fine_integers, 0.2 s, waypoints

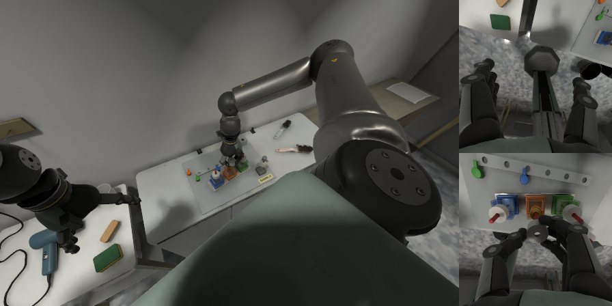R 437 -320 174, 0 -3 -100, 4 -100 3, 31, tips 0 -22 145, 23 14 145, 0 26 147, -23 14 145. L 391 124 381, 0 0 -100, 0 -100 0, 126, tips 0 76 145, 23 -74 147, 0 -74 147, -23 -74 147. Base. Head -39 53. Camera 113 -48 802, 46 -38 -80, -63 -78 0
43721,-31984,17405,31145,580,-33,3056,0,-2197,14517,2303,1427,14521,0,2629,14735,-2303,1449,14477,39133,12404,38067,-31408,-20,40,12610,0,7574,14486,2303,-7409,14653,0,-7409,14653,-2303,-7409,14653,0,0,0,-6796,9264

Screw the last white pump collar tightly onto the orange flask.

44109,-32043,17105,31030,577,-34,1591,0,-1397,14317,2303,1503,14466,0,1123,14334,-2303,1479,14474,39134,12402,38072,-31418,-20,50,12610,0,7576,14485,2303,-7410,14652,0,-7410,14652,-2303,-7410,14652,-14,-20,-2,-6789,9264
